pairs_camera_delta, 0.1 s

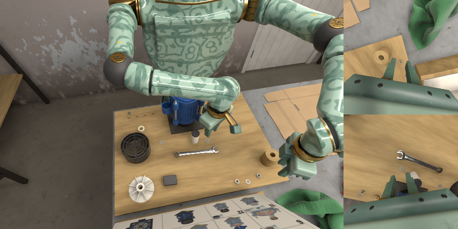R 143 59 664, 2 58 81, -75 54 -37, 27. L 341 164 559, 2 59 81, -32 77 -55, 27. Base. Camera 1483, -2 -59 -81

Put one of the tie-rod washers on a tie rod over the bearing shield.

R: position x=-1 y=+5 z=+5 rotation rx=-0.2 ry=+0.2 rz=-0.1 | L: position x=+0 y=+0 z=+1 rotation rx=-0.1 ry=+0.0 rz=+0.0 | base forward=+0 left=+0 turn_left=+0.0
